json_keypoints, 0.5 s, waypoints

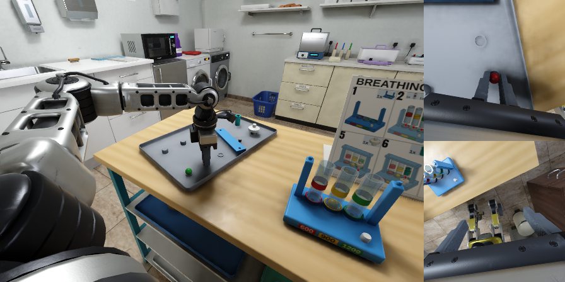R 360 -181 336, 0 0 -100, 1 -100 0, 110. L 414 408 23, 0 0 -100, -54 -84 0, 19. Base. Head 46 32. Camera 103 64 379, 60 61 -53, 71 -70 0
{"right": {"points": [360.0, -181.1, 456.5, 359.5, -116.2, 336.4, 360.3, -246.2, 336.6]}, "left": {"points": [414.3, 408.3, 142.7, 403.4, 391.9, 22.7, 424.7, 424.8, 22.6]}, "base": [0.0, 0.0, 0.000], "head": [0.795, 0.553]}

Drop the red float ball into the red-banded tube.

{"right": {"points": [360.1, -181.2, 456.2, 359.6, -116.3, 336.1, 360.4, -246.3, 336.3]}, "left": {"points": [418.0, 392.4, 189.5, 410.1, 380.2, 69.5, 425.8, 404.5, 69.5]}}
